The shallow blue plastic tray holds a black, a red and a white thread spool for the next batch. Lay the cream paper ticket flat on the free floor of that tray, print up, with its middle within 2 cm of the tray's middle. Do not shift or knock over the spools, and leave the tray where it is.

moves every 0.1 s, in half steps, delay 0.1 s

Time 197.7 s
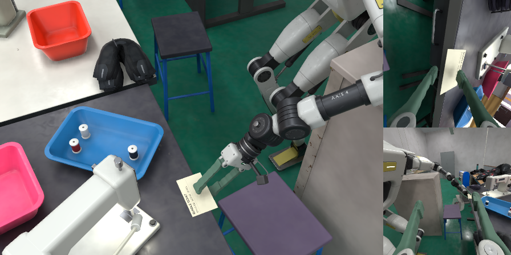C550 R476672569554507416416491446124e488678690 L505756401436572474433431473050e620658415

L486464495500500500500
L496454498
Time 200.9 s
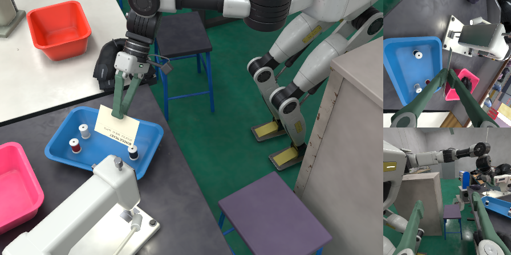C550 R476672569554507416416491446124e488678690 L448704428469578445462438432000e542637454

L470490520500488500500
L471492521502488499500
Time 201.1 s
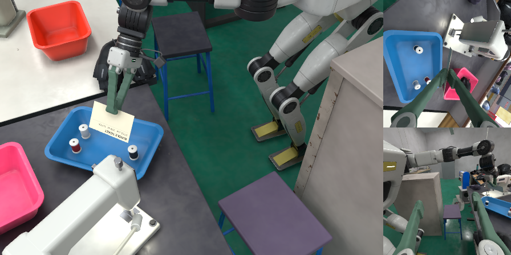C550 R476672569554507416416491446124e488678690 L444703430472578444466438430000e537635462

L469490523500490500500
L476492518500494500500
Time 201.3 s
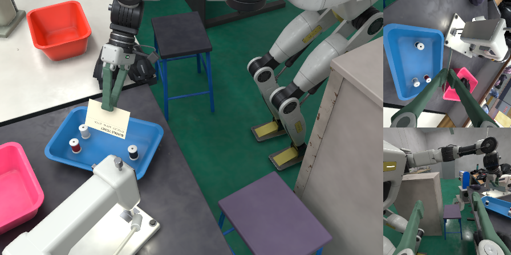C550 R476672569554507416416491446124e488678690 L442702432474579444468438428000e532635471

L481494511498496501500
L476490508500498503500e482504560
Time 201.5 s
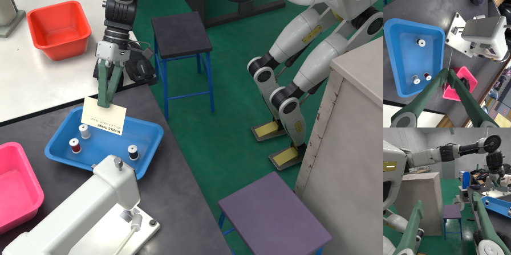C550 R476672569554507416416491446124e488678690 L439702434476579443469439427000e529635480

L482494509498498501500e484502566
L488506511e491502544
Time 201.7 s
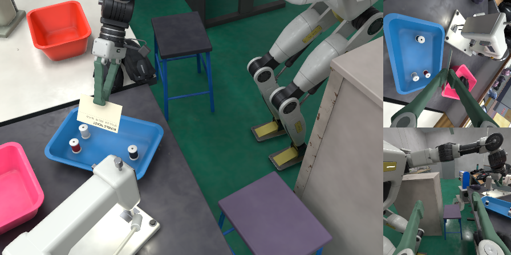C550 R476672569554507416416491446124e488678690 L436700435476579443471439427000e527635488

L484502512498498501500e501502504
L484502509500498500500e502504486
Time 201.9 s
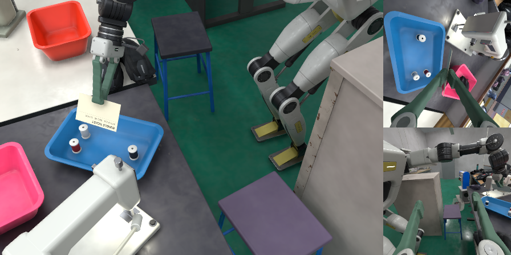C550 R476672569554507416416491446124e488678690 L435701437477578442471438427000e525635493

L479496508500498500500e501502492
L480498510e499506496
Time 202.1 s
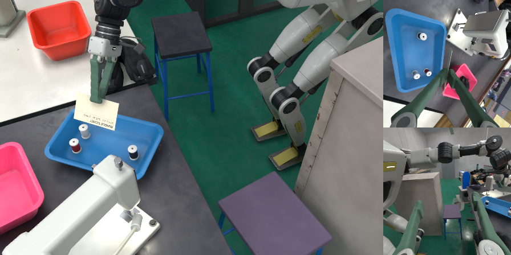C550 R476672569554507416416491446124e488678690 L434701438478579442472438427000e526635492

L486500508500500500500
L494500502
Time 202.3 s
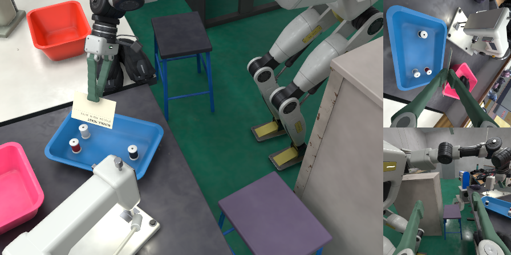C550 R476672569554507416416491446124e488678690 L432701439478579443472439426000e526635491

hold
hold
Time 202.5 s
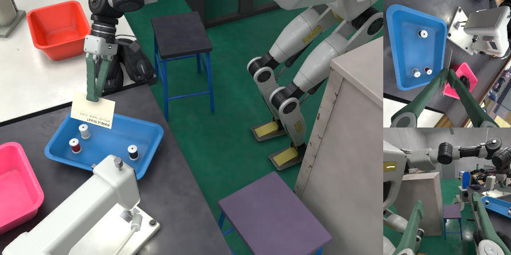C550 R476672569554507416416491446124e488678690 L431701439478579442472438426000e526636491

R500504500 L500504500
R500514500e499506506 L500516500e500520487
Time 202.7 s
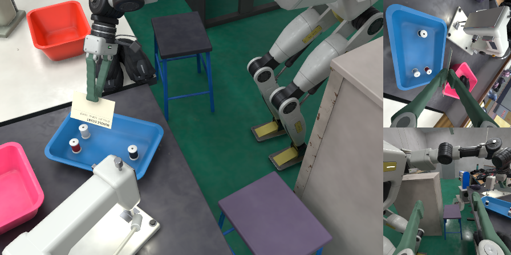C550 R476672569554507416416491446124e488678690 L431701439478579442472438426000e526636491

R500530500e499520508 L500532500e499540478
R499542498e498532507 L500548500e499554476
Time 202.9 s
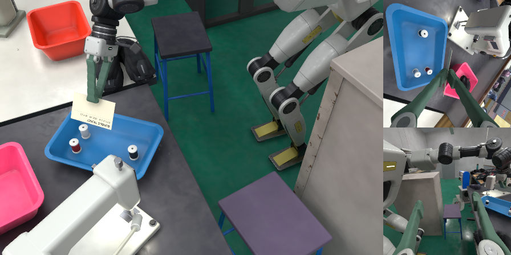C550 R477674569554507416416491446124e488679691 L431703439478579443472439426000e526638490

R497552500e498534507 L499554498e498560474
R498550501e498536507 L500550500e499558476
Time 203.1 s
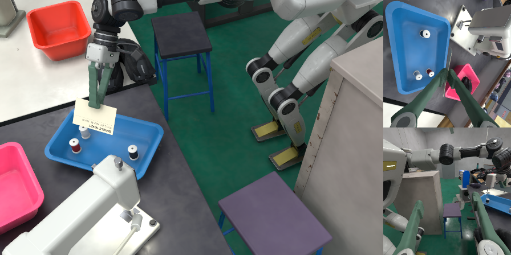C550 R476680569554507416416491446124e487682692 L431709439478579442472438426000e526644488

R500544500e499538506 L502544499e498554477
R500538500e498538504 L500540500e497550480
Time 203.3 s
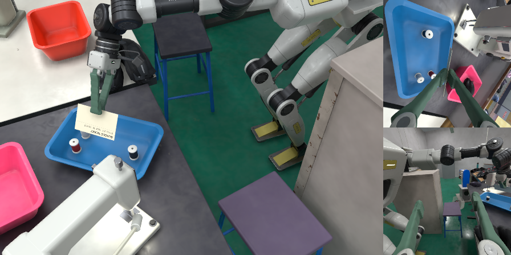C550 R476685569554507416416491446124e487686692 L431715439478579442472438427000e525651485

R500540500e498536504 L500540500502500499500e499552481
R500538500e496534505 L500536500e497550482
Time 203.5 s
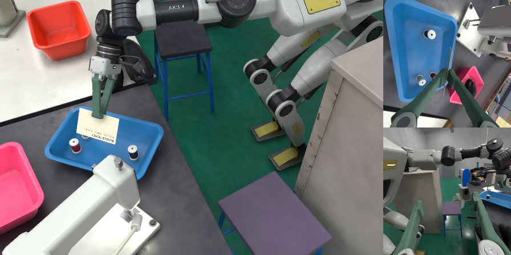C550 R476690569554507416416491446124e487691693 L431719439478579443472439426000e525656482

R500536500e496538505 L500536500e497552482
R500536500e496540505 L500536500e497556480
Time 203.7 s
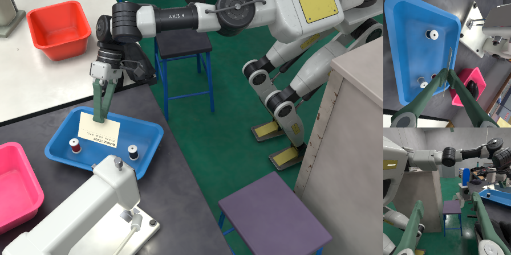C550 R476694569554507416416491446124e487694694 L431723439478579443471439426000e525662480

R500532500e496538505 L499530498e497554480
R500518500e496528505 L499516498498500501500e498544484
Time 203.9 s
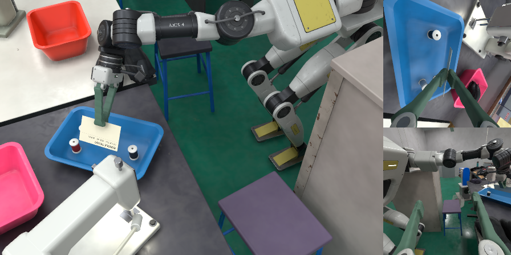C550 R476697569554507416416491446124e486699694 L431726439478579443471439426000e525668478

L500502500e500522490
Le500506497
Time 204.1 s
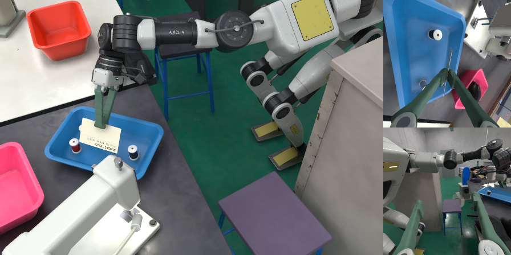C550 R476700569554507416416491446124e486702695 L431728439478579442472438427000e525674476

hold
hold
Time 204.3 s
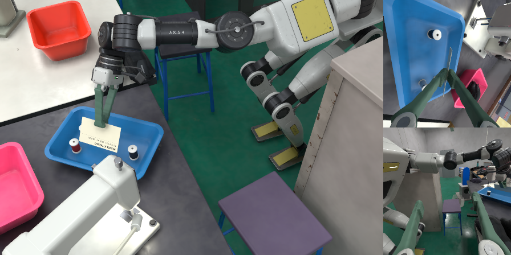C550 R476699569554507416416491446124e486702695 L431728439478579442472438426000e525674475

R500502500
L500512500
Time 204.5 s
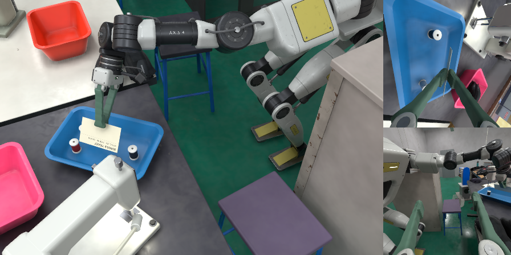C550 R476699569554507416416491446124e486702695 L431728439478579442472438427000e525674475

L501536502
L501554502
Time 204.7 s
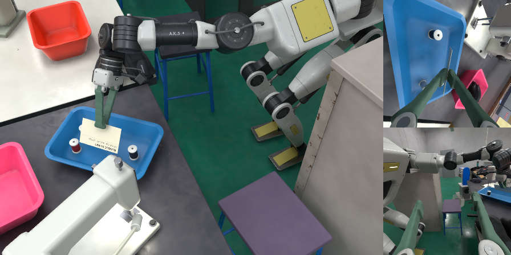C550 R477699569554507416416491446124e486702695 L431730439478579442472438426000e525675476

L500556500
L498546501
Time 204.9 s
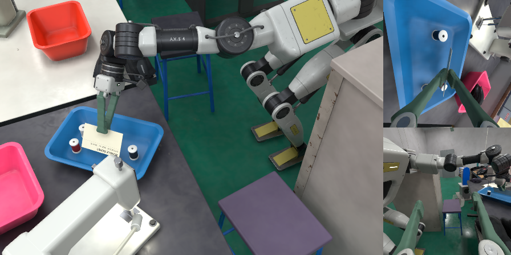C550 R476699569554507416416491446124e486702695 L431736439478579442472438427000e525678475

L498530501
L500518500500502500524
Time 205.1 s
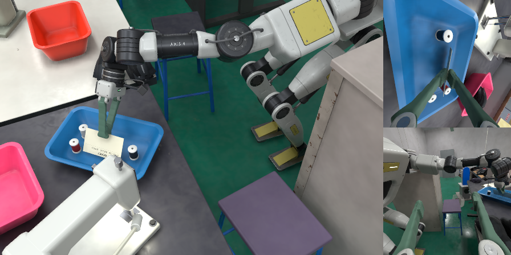C550 R476699569554507416416491446124e486702695 L431740439478579442472438426000e526681475

hold
hold
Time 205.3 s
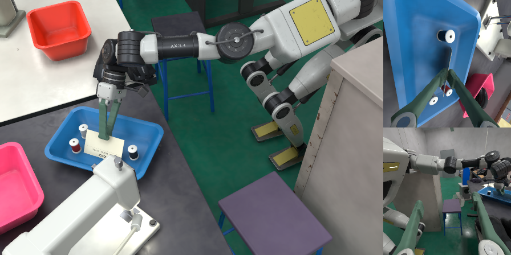C550 R476699569554507416416491446124e486702695 L431742439478579442471438427000e526683475

hold
hold
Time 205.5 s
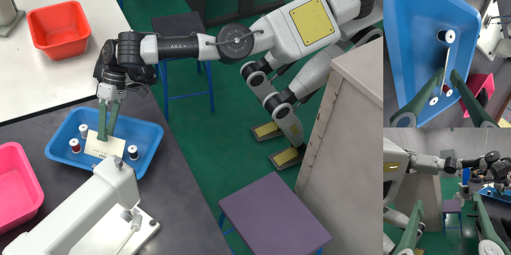C550 R476699569554507416416491446124e486702695 L431742439478579442471438427023e526683475

hold
L501504502500500500516
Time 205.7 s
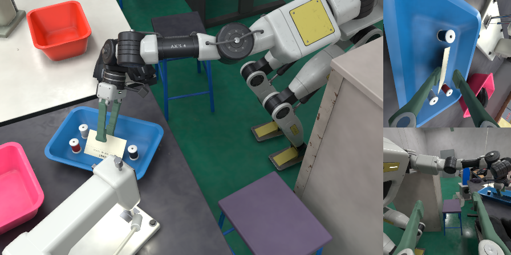C550 R476699569554507416416491446124e486702695 L431742439478579442471438427030e526683475

L502514506503500500500
L503522508506500498525
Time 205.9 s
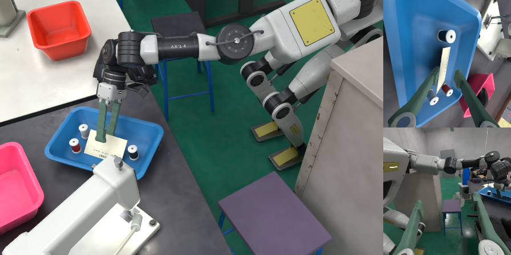C550 R476699569554507416416491446124e486702695 L431743439478579443471438427044e526683474

L502522506509500496500
L501516504512500496518
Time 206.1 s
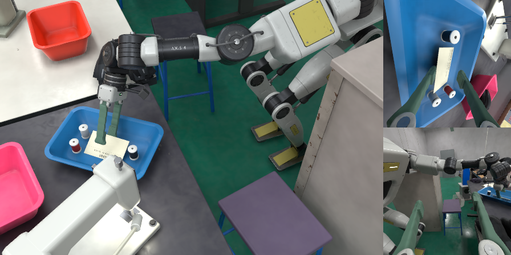C550 R476699569554507416416491446124e486702695 L431746440479581445471441425060e526684475

L503506508515500494500
L504502509514500495500
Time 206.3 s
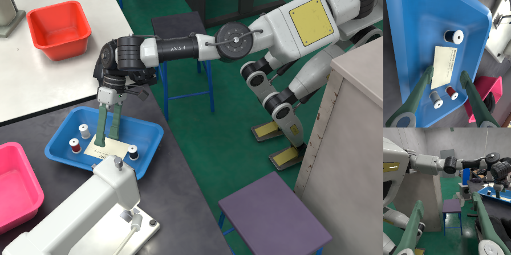C550 R476699569554507416416491446124e486702695 L432747441480584449470445422072e526683476

L503500508508500497500
hold
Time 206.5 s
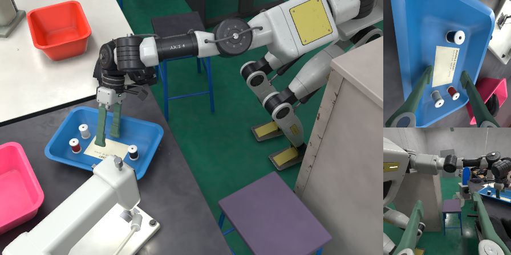C550 R476699569554507416416491446124e486702695 L432747441481586452469449420072e525680477

hold
hold
L501474504
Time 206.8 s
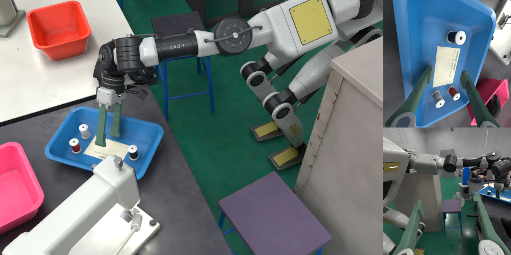C550 R476699569554507416416491446124e486702695 L432747442482587453469450419072e524679477

L503446510498502501512
L502422513495512504500
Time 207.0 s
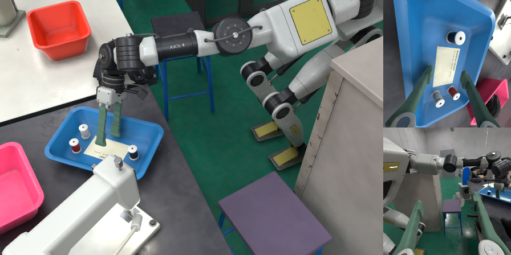C550 R476699569554507416416491446124e486702695 L432747442482587453469450419072e524678477

L501414514491522504532
L498414514486526505500
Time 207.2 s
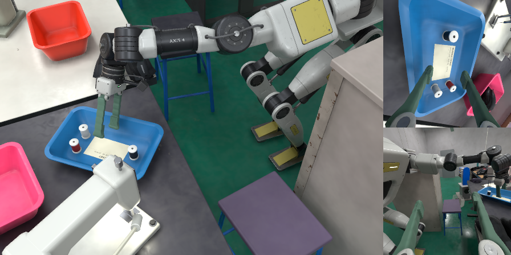C550 R476699569554507416416491446124e486702695 L432737444479585453466448422077e525677475

L496422518485526506535
L493440518488524507500e509534488
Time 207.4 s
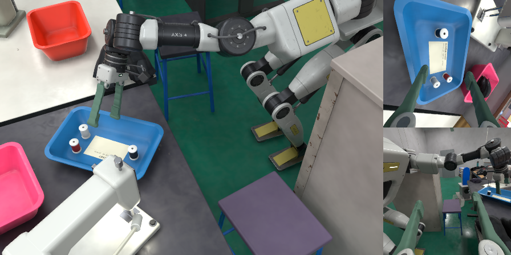C550 R476699569554507416416491446124e486702695 L432729445473583451461444426096e526676472

L491458512491520504500e508556497
L497478502492514503500e507544500
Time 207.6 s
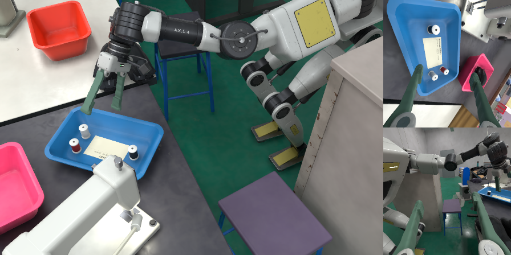C550 R476699569554507416416491446124e486702695 L431719448464579450455438436124e527679471

L500490500e504520499
hold
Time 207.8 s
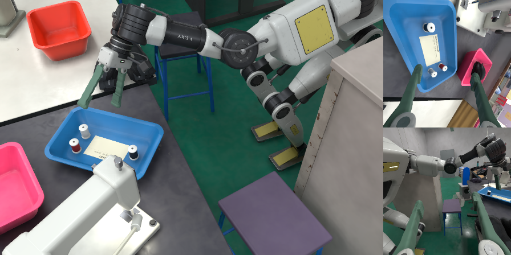C550 R476699569554507416416491446124e486702695 L431716448460577450452436440124e528684471

hold
hold
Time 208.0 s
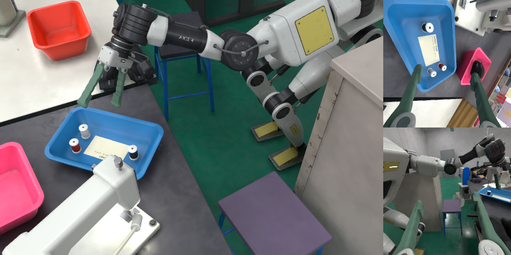C550 R476699569554507416416491446124e486702695 L431716448460576450452436440124e528685471

hold
hold
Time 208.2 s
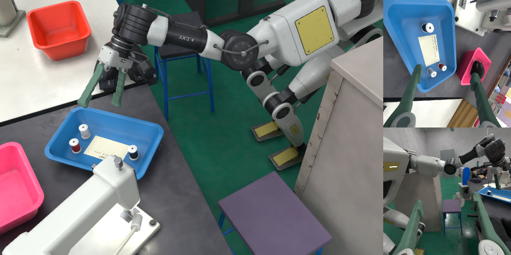C550 R476699569554507416416491446124e486702695 L431716448460576450452436441124e528685471

hold
hold
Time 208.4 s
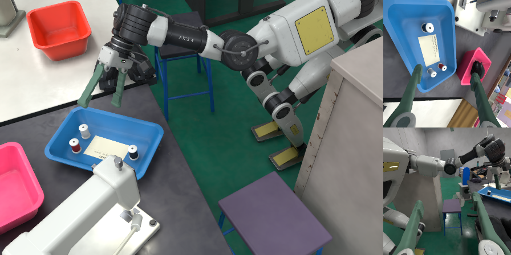C550 R476699569554507416416491446124e486702695 L431716448460576450452436441124e528685471

hold
hold
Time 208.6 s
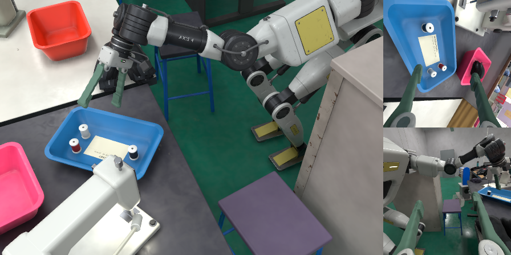C550 R476699569554507416416491446124e486702695 L431716448460576450452436441124e528685471

hold
hold
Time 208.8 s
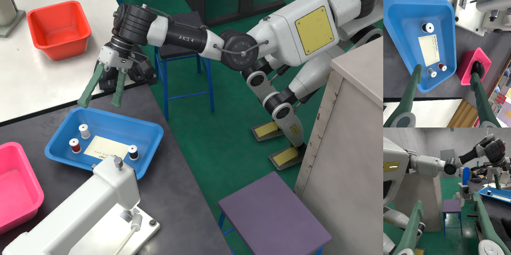C550 R476699569554507416416491446124e486702695 L431716448460576450452436441124e528685471

hold
hold
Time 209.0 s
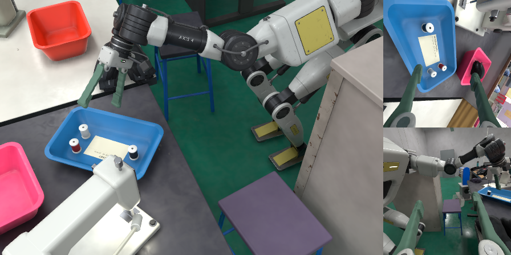C550 R476699569554507416416491446124e486702695 L431716448460576450452436441124e528685471

done
